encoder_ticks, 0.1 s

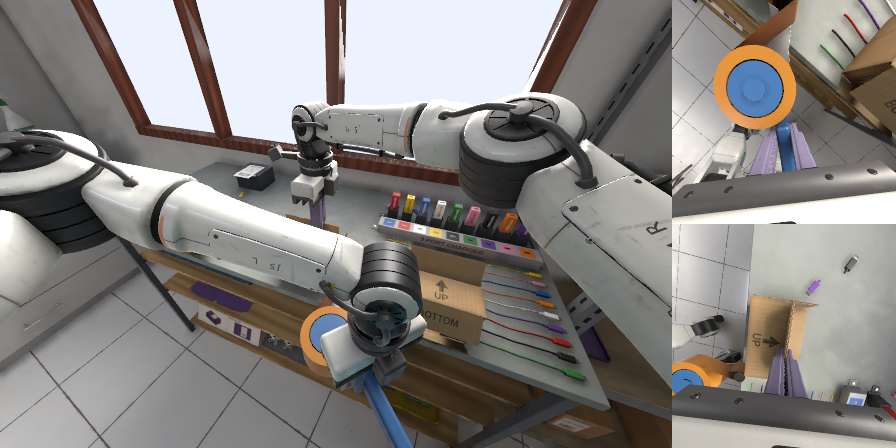R joints 106 -4 -117 43 -58 84 -21, 586 -20 121, 0 0 -100, 88 -47 0, 2. L joints 102 -2 -102 107 -83 74 126, 288 -75 46, 1 0 -100, 32 -95 1, 22. Torso joints 317. Base. Head -7 38. Camera 155 -11 480, 79 -9 -61, -12 -99 0
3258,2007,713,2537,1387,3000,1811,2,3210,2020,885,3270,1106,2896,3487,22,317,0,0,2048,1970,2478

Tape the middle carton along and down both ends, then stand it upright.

3255,2009,712,2543,1387,2995,1812,0,3228,2124,885,3341,1112,2908,3429,0,317,0,0,2048,1971,2478
